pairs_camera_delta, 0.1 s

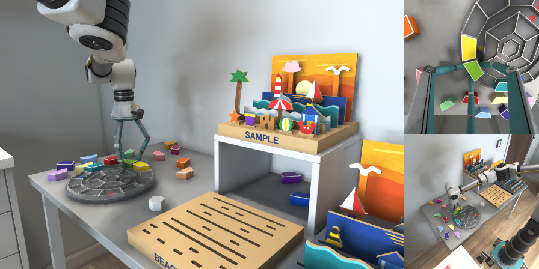R -239 91 957, 1 97 24, -96 8 -27, 37, tips 0 -24 199, 25 14 200, -20 10 198. Base. Camera 346, -2 -97 -24

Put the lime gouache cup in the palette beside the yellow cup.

position x=+1 y=+0 z=+0 rotation rx=-0.1 ry=+0.0 rz=-0.1 grip=-2 thumb thumb_x=+0 thumb_y=-1 thumb_z=+0 index index_x=-1 index_y=+0 index_z=+0 middle middle_x=+0 middle_y=+0 middle_z=+1 | base forward=+0 left=+0 turn_left=+0.0
